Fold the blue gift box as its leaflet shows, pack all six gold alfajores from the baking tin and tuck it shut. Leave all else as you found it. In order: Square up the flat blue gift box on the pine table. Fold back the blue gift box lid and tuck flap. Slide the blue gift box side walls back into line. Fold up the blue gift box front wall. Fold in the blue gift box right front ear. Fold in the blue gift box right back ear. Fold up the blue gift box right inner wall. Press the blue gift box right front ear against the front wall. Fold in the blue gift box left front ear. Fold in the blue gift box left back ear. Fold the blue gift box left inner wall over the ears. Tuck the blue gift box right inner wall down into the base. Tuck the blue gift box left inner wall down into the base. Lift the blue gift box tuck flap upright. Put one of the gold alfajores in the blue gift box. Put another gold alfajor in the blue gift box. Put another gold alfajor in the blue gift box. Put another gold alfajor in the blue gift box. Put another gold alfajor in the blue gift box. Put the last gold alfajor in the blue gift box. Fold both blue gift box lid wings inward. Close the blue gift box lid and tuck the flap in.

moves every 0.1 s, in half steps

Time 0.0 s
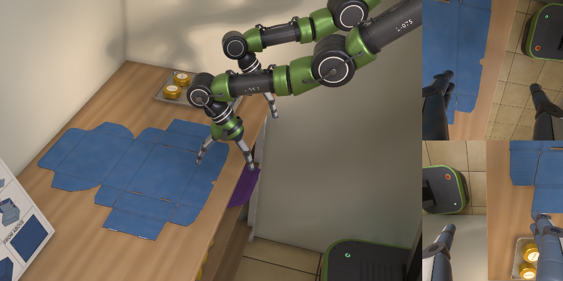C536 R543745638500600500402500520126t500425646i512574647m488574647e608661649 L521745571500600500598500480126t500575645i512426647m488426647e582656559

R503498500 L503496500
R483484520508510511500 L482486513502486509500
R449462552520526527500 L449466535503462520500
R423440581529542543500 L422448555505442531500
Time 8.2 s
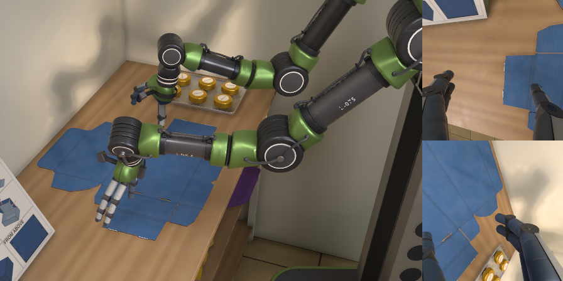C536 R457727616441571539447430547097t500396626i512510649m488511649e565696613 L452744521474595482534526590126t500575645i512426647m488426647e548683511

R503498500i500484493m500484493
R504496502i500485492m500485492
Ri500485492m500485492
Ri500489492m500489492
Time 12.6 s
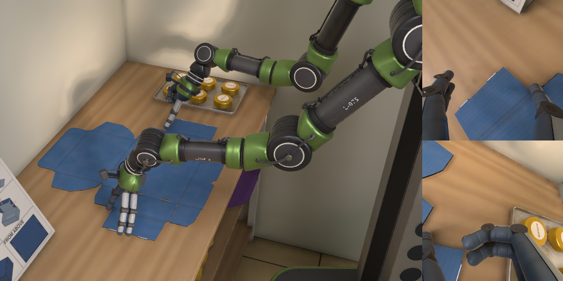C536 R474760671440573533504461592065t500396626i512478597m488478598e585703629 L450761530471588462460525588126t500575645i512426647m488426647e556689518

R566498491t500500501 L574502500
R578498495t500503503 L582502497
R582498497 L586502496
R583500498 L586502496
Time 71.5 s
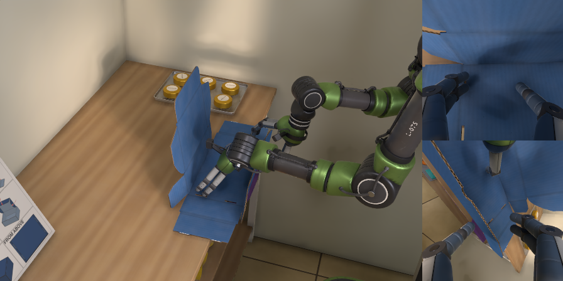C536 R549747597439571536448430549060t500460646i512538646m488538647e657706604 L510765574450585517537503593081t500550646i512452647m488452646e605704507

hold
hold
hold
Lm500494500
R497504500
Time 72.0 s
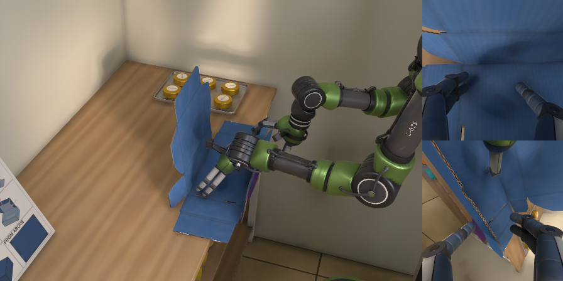C536 R549747597439571536448430549060t500461645i512538646m488538647e657706604 L510765574450585517537504593081t500550645i512452647m488452647e605704507

hold
R497504500
Lt500503501
hold
Lm500495500
L504526495t500503500
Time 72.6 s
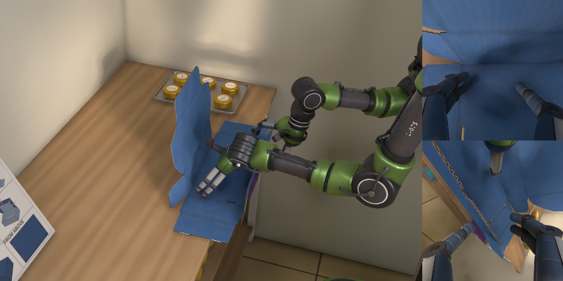C536 R549747596439571536448430549060t500461645i512538646m488538647e657706604 L510765574450585517537503593081t500549646i512452647m488451647e605704507

R503500520495510496500t500492500i500509500m500509500
R510496557483532490500t500483500i500517500m500517500
R518494589472550486500t500477500i500523500m500523500
R527494604467562485500t500473500i500527500m500527500
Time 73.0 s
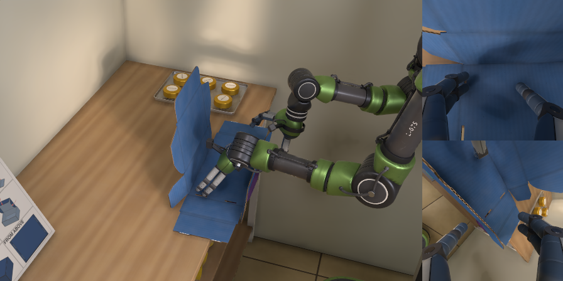C536 R552747606450578539455439565096t500443646i512556647m488556647e656706604 L510765574450585517537504593081t500550645i512452647m488452647e605704507

R532494608464566489500i500518500m500517500
R538494606464568492500i500510500m500510500
R542496601462568496500t500494500i500506500m500506500 Lm500495499
R547496597463568500500t500497500
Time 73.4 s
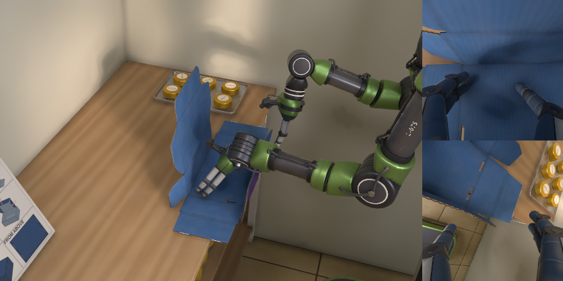C536 R559746624469588536484458589126t500426646i512572647m488572647e655706603 L510765574450585517537504593081t500550645i512452647m488452646e605704507

R549500590464566505500
R549506580467564509500i500501500m500501500 Lt500502501
R543520565473554510500
R530538547482540509500 Lm500496501
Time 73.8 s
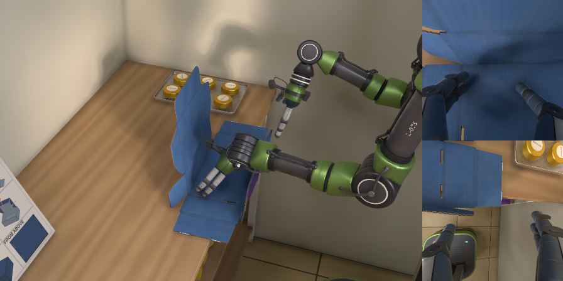C536 R567748637476593528518476595126t500425646i512574647m488574647e659706601 L510765574450585517538503593081t500549646i512452647m488451646e605704507

R513558530488526504500
R499572518
R479566518496506498500 Lt500502500
R458548524495504494500
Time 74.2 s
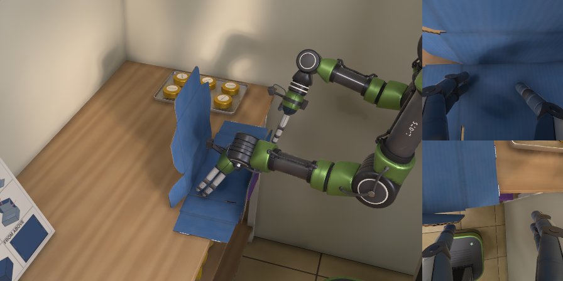C536 R566759641478594525527481594126t500425646i512574647m488574647e659706601 L510765574450585517537503593081t500549646i512452647m488451646e605704507

R436528525491504492500
R420514517486506488500
R414508499482506486500
R413504480479506485500
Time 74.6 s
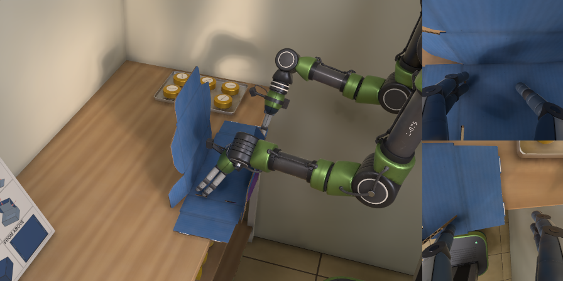C536 R554762643486597518528487595126t500425646i512574647m488574647e645705608 L510765574450585517537504593081t500549645i512452647m488451647e605704507

R421504461479502481500 Lm500497501
R431504444479500478500
R448502429482498476500
R467502418488496477500t500499499 Lm500497500
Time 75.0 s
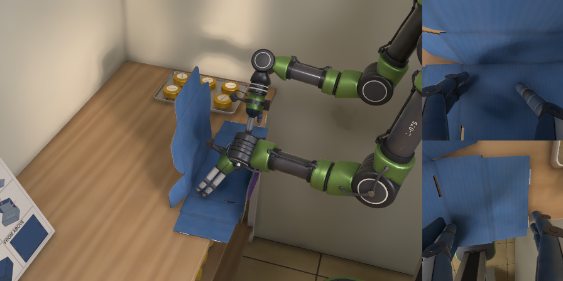C536 R543762633499600507527494596126t500426646i512574647m488574647e630702614 L510765574450585517537504593081t500549645i512452647m488451647e605704507

R485502416490494480500t500498499
R503504423493494483500
R515504437496496488500t500497499 Lt500501501
R523502453497498492500 Lm500497500
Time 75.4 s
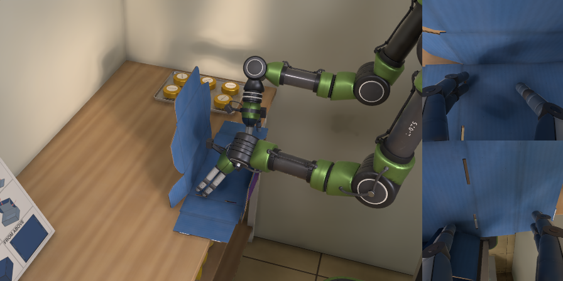C536 R544763621508600504524494597126t500425645i512574647m488574647e625701612 L510765574450585517537504593081t500550645i512452647m488452646e605704507

R520502470
Lm500498500
Lt500501501
hold
Lm500498501
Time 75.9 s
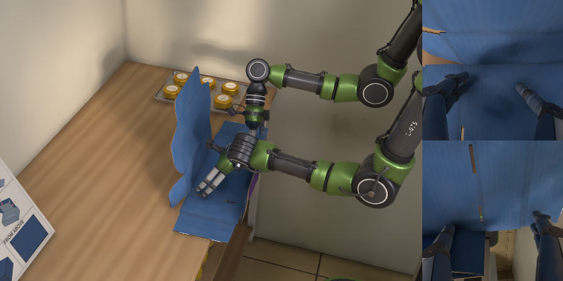C536 R546763618509600503524495597126t500424645i512574647m488574647e628702611 L510765574450585517537503593081t500549646i512452647m488452646e605704507

hold
Rt500501500
Lm500498501
R491498519501500502500
R478494554503502508500
R477482584505504514500
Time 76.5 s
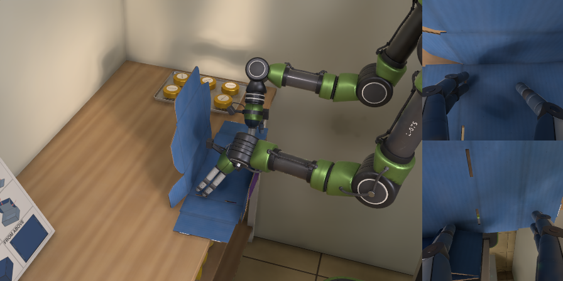C536 R544763621508600503524495597126t500425645i512574647m488574647e627702612 L510765574450585517537503593081t500550646i512452647m488452647e605704507

R494462596506506518500 Lt500500501m500498500
R511438586506506518500
R516412568505508514500
R504408559508514507500 Lm500499500
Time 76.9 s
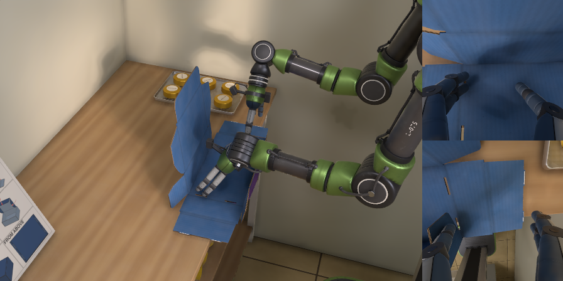C536 R544754636497600506528495596126t500425645i512574647m488574647e629702614 L510765574450585517537503593080t500549646i512452647m488451647e605704507

R488424561511526502500
R472452570514536495500
R457478579516544488500
R441502581514546485500
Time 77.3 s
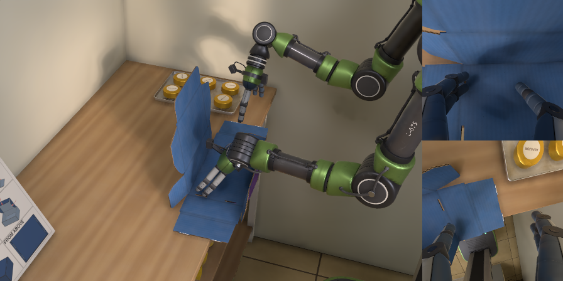C536 R541744648501599513545488588126t500425645i512574647m488574647e624700618 L510765574450585517538503593081t500549646i512452647m488451646e605704507

R423518574511544482500
R413528564509538481500 Lm500500501
R408536553504534482500 Lt500501500
R414542541502526486500
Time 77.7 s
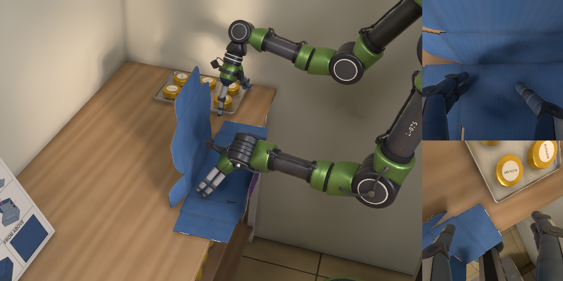C536 R528748660516597516563478574126t500425645i512574647m488574647e607690626 L510765574450585517538503593081t500549646i512452647m488452647e605704506

R429548522
R450550500498506497500
R467546475494498502500 Lt500500501
R478540457491496504500
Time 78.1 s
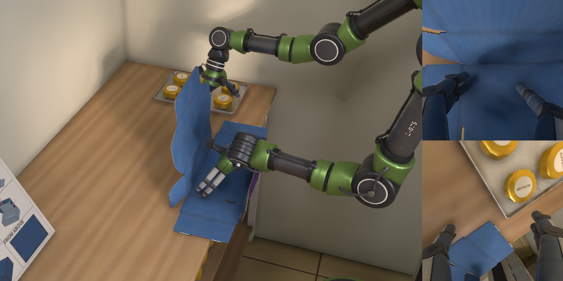C536 R518756661521597514567476570126t500425645i512574647m488574647e594679631 L510765574450585517537504593081t500549645i512452647m488452647e606704507

R483534443490494507500
R498526447492494506500
R520518463494494505500
R543510478497494502500
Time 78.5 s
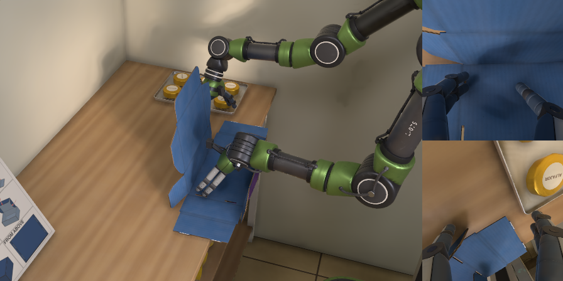C536 R517760653517598510565481574126t500425645i512574647m488574647e596682628 L510765574450585517537503593081t500549646i512452647m488452647e606704507

R564504490498494501500
R574500483502490503500
R575498470504484509500
R563500454507476520500 Lm500501500
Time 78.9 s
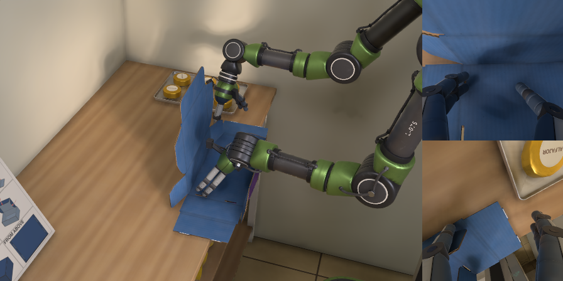C536 R528761650514598511561483577126t500425645i512574647m488574647e609692623 L510765574450585517537503593081t500549646i512452647m488452647e606704506

R548502440508470531500t500500501
R528506430509468543500
R509508421510468550500 Lt500499500
R490510423513472555500
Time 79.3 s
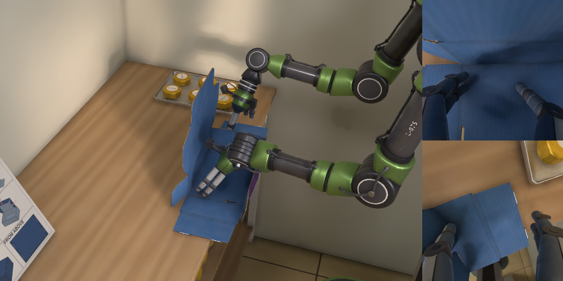C536 R533761639489598517550491586126t500425646i512574647m488574647e628702614 L510765574450585517538503593081t500549646i512452647m488452646e605704507

R473510426519476556500
R460508435521482552500t500499499
R452506446518486541500
R453506460513490530500
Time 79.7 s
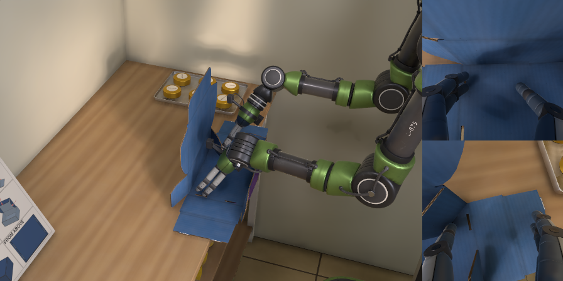C536 R527762628459588524541494591126t500426646i512574647m488574647e639705607 L510765574450585517537504593081t500549645i512452647m488451646e605704507

R458506474508494521500t500498499
R469506485505496514500t500498499 Lt500499501
Rt500498499
Lm500502501
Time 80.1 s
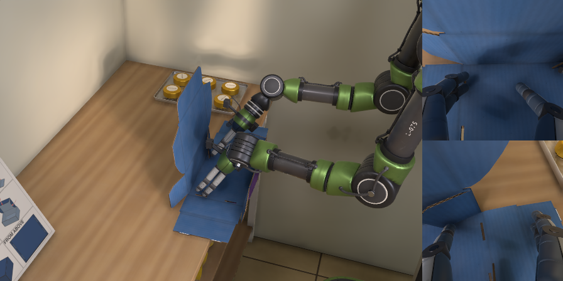C536 R521763625450583526539495592126t500425645i512574647m488574647e639705607 L510765574450585517537503593081t500549645i512452647m488452646e605704507

R497500500t500499499
hold
hold
hold
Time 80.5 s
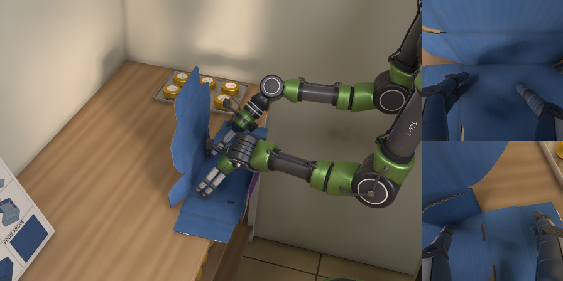C536 R521763625450582526539495592126t500424645i512574647m488574647e639705607 L510765574450585517537504593081t500550645i512452647m488452646e605704507

hold
R530496520493504483500t500506501i500496500m500496500 Lt500498502
R558490542486510468500t500514501i500488500m500488500
R566478566480514455500t500514501
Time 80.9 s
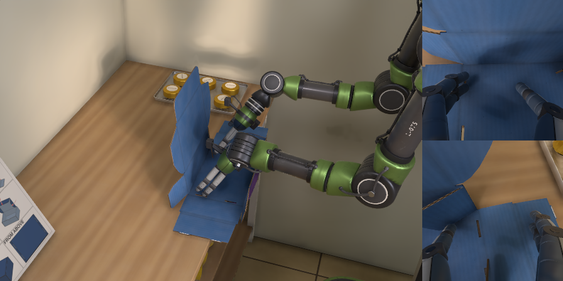C536 R525762627456587524540495592123t500429646i512569647m488569647e639705607 L510765574450585517537503593081t500549646i512452647m488452647e605704507

R559470573480516453500t500512500i500490499m500490499 Lt500498501
R558466569490512470500t500511499i500490499m500490499
R570472555505506494500t500511500i500489500m500489500
R590484541519500516500t500511500i500488500m500488500
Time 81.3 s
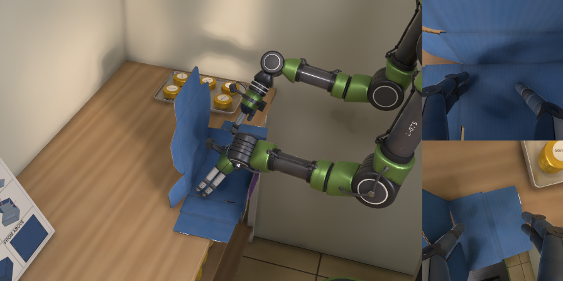C536 R536758638474594520545494589094t500445645i512556647m488556647e638704610 L510765574450585517538503593080t500549646i512452647m488451647e606704506

R605498532523496528500t500512500i500488500m500488500
R614508530524494532500t500512500i500488500m500489500 Lt500498500
R615516534523494531500t500505500i500495500m500495500
R608524535520496527500t500506500i500495500m500495500 Lm500503500
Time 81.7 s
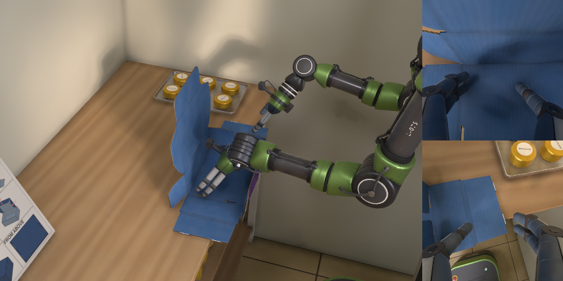C536 R554758644458585531544490589069t500458646i512543647m488543647e660706600 L510765574450585517537503593080t500549646i512452647m488451647e605704507

R594530533518498524500t500503500
R565542524514500519500i500495500m500495500
R536550515511500514500t500506500i500495500m500495500
R514558509510502510500t500514498i500489499m500489499
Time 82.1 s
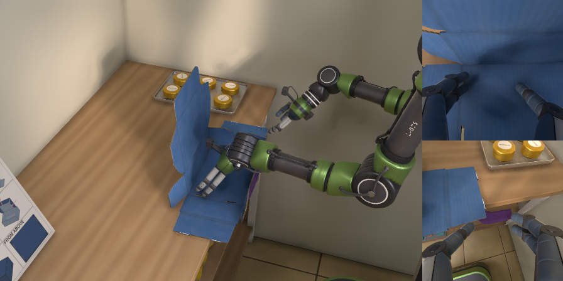C536 R567764649447576537544488589061t500461646i512539647m488539647e670704591 L510765574450585517537503593081t500549645i512452647m488452646e605704507

R502558506509502508500t500503500i500498500m500498500 Lm500503501
R498544501t500496500i500501500m500501500
hold
hold
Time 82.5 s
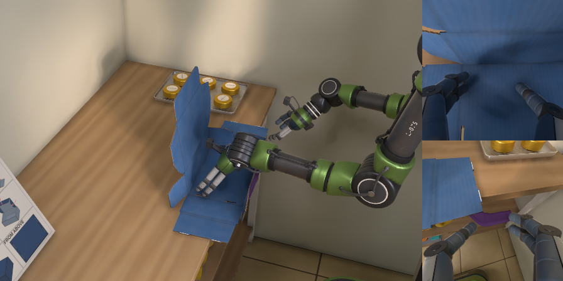C536 R567771650444573540546486588057t500463645i512537647m488537647e670704590 L510765574450585517537503593081t500549645i512452647m488452647e605704507

hold
hold
R498500501
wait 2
R498498501 Lm500504501
hold
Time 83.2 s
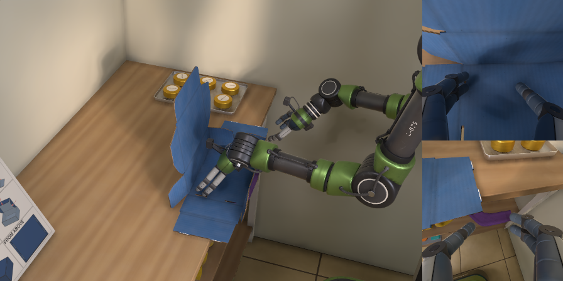C536 R567771650444573540546486588059t500461645i512538647m488538647e670704590 L510765574450585517537504593081t500549645i512452647m488452647e605704507

hold
R497500500 Lt500497501
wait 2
Lm500504500
R488504504502500503500
R472508509503498508500
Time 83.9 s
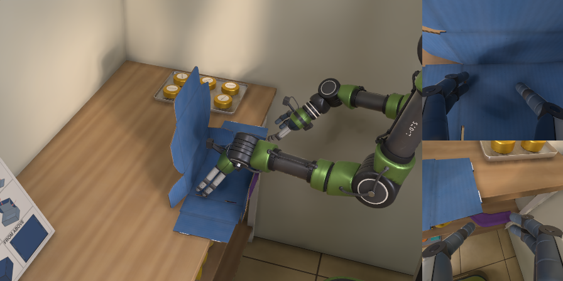C536 R566771650444572541546486588059t500461645i512538647m488538647e669704591 L510765574450585517537503593081t500549645i512452647m488452647e605704507

R462494513504498509500
R468464514500498507500
R480432510
R488410501497498502500
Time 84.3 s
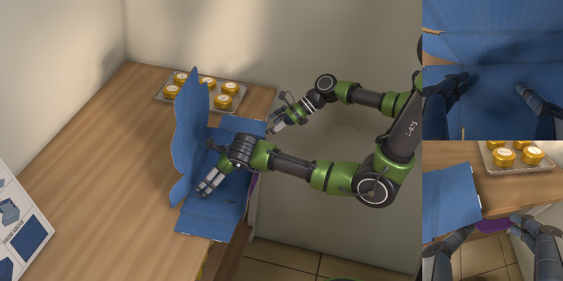C536 R561765652440569540545487588060t500461645i512538647m488538647e667704593 L510765574450585517537503593080t500549645i512452647m488452646e605704507

R489404488494496502500
R485406476486494505500
R479414465479494508500
R477426455470494513500
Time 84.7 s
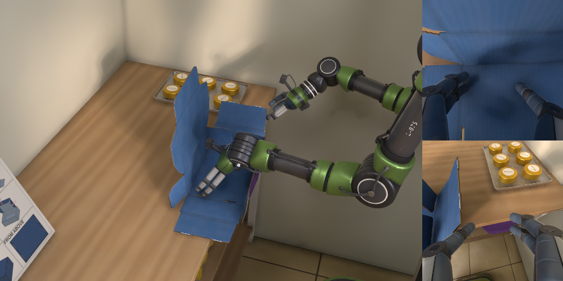C536 R559750648437571532542496591059t500461645i512538647m488538647e668704592 L510765574450585517537503593080t500549645i512452647m488452646e605704507

R472438446462492516500
R468452439459492518500
R463466433457492519500 Lt500496501
R457478425457492519500 Lm500503501
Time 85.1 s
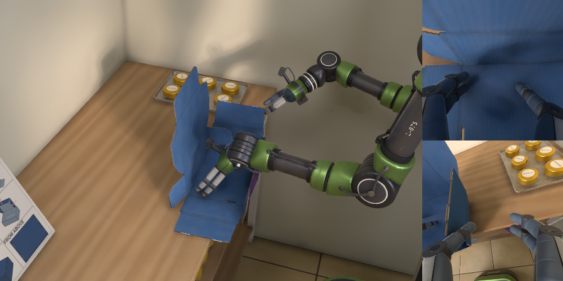C536 R554742637429569513537522590059t500461645i512538647m488538647e668704593 L510765574450585517537503593080t500549645i512452647m488452646e605704507

R455488419457492516500
R451496414460490513500
R451504417465488506500
R451514424474484495500
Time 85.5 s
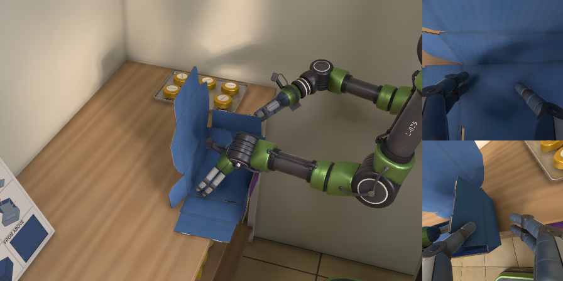C536 R545741623424565493530544585059t500462645i512538647m488538647e666705596 L510765574450585517537503593080t500549646i512452647m488452647e605704507

R455522439485482486500
R463526453496482481500t500497501
R471528464503484480500
R478528474509486481500
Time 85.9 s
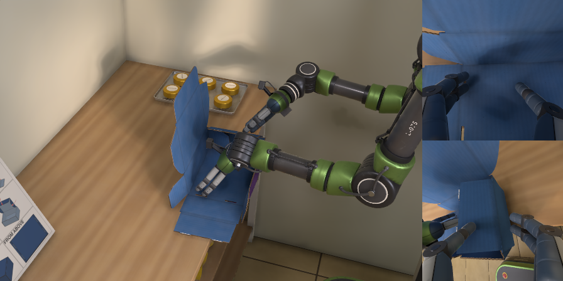C536 R540746615432572484526544586059t500461646i512538647m488538647e660706601 L510765574450585517537503593080t500549646i512452647m488452647e605704507

R484522482510490483500t500497500 Lt500497501m500504501
R491516492
hold
hold
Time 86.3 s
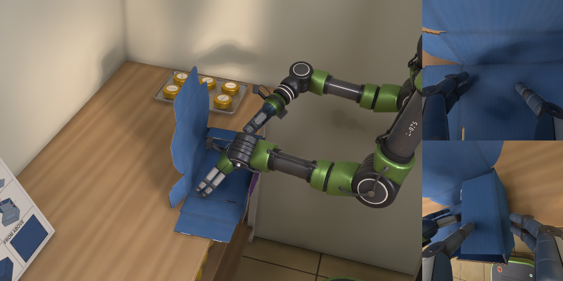C536 R539748613437576485526539588061t500460646i512538647m488538647e656706602 L510765574450585517537503593080t500549646i512452647m488452647e605704507

hold
L499500498500500500500
R499500498 Lm500503500
Rt500501500
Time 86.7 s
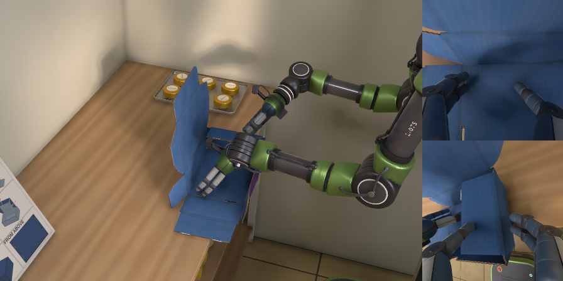C536 R538748613438577484526539588061t500459646i512538647m488538647e656706602 L510765574450585517537503593078t500547646i512452647m488453647e606705506

Rt500501500 L500502500t500498500
Lt500499499
Rt500501500 L502498499500500500500
L502498499t500500499m500502500
Rt500502500 Lt500502500
Lm500501500
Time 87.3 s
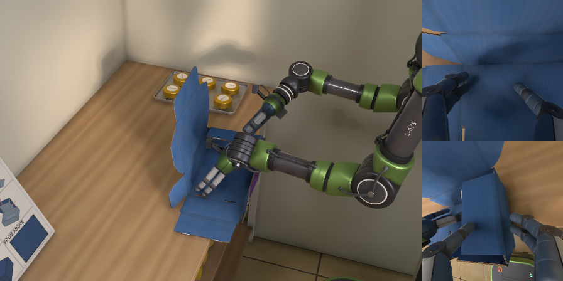C536 R538748613438577484526539588061t500460646i512538647m488538647e656706602 L510764574450585517537503593078t500547646i512452647m488453647e606705506

Lt500502500
R503480500506500498500t500493500i500508500m500508500 Lt500508500i500494500m500494500
R503436500519500496500t500489500i500510500m500510500 Lt500516500i500485500m500484500
R500400497528502491500t500488500 L503504498498500501500t500523500i500482500m500474499
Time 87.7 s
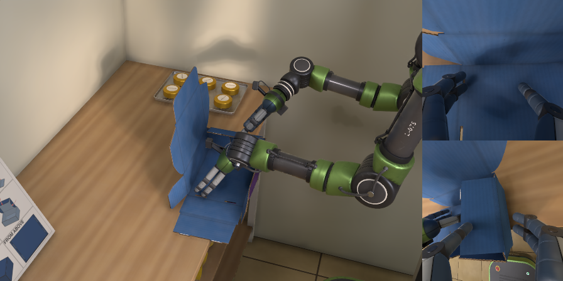C536 R538742613439578489526533591074t500453646i512544647m488545647e657706602 L510764574450585517537503593097t500558646i512443647m488445647e606705506

R497388492535508487500t500491499 L506512495494500499500i500483500m500475499
R490410480533518481500t500494499 L510504493494502499500t500511500
R483450460528532474500t500498500 L512478493494502499500t500506499i500492499m500489498
R474488445522546469500t500502500i500501500 L513452490t500504499m500491497
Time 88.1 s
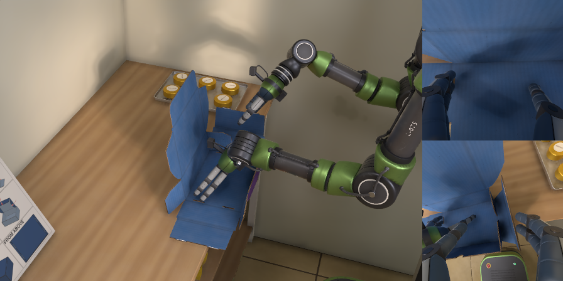C536 R537730610450586511540512591084t500447645i512547647m488548647e655706603 L511763573450586515538506593126t500574646i512428647m488424646e606705506

R470512435518554467500t500504500 L512428489497498500500t500503500m500498499
R472520439513552470500t500504500 L517426473499496496500t500501500m500502500
R480518453509540478500 L521432447496492491500m500503501
R489510468503528488500 L524444418495488486500
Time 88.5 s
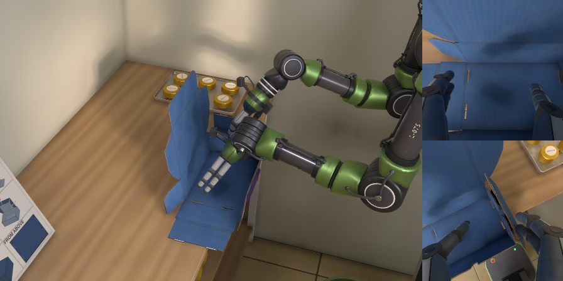C536 R532733601470591529564497577080t500450645i512548647m488548647e645706603 L514751568453587512535506593126t500575645i512427646m488425646e610705504

R495504484 L528452393494486482500
L532458379493484480500
R502500499 L538464373495484479500
R497510500500500500500 L543470374491484482500
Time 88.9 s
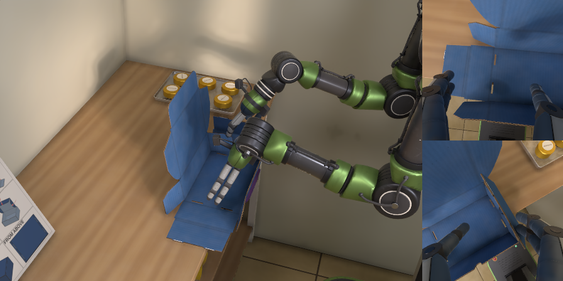C536 R532733600472591530567496574080t500451645i512548647m488548647e642705602 L519745547462592506527505596126t500575645i512427646m488426647e616706500

R490530500 L551480378488486484500
R478558497 L560494386483492487500
R468590497 L570510396478496494500
R462612496 L567526413479500498500
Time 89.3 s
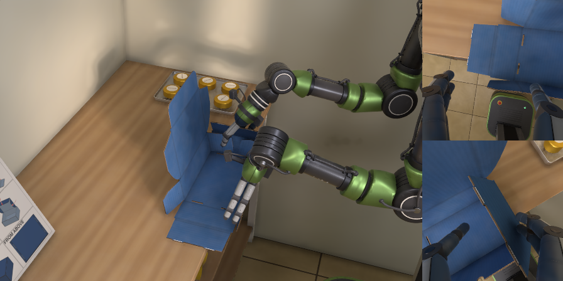C536 R528744599473591530568495574081t500451645i512548647m488549646e640705602 L529744528467594496523512596126t500575645i512427646m488426647e625706497

R463624500 L557544433481502501500
R470616503m500498500 L540560456486502501500
R481592504 L521574477
R491566504 L506574491
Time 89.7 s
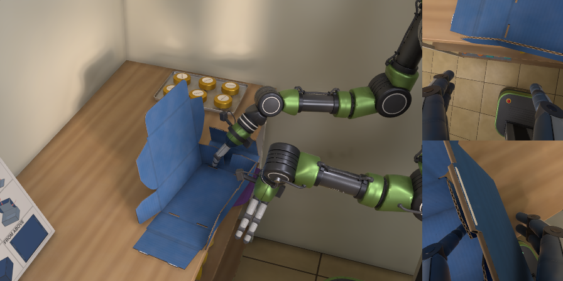C536 R523762600473591530567495574080t500451645i512548647m488548646e636704602 L535754521467594489524520595126t500575645i512427646m488426647e634705496

R497550502 L496558498
R500536500 L482536499500498497500
L457518502501496492500
Rt500499501 L434508509503494488500
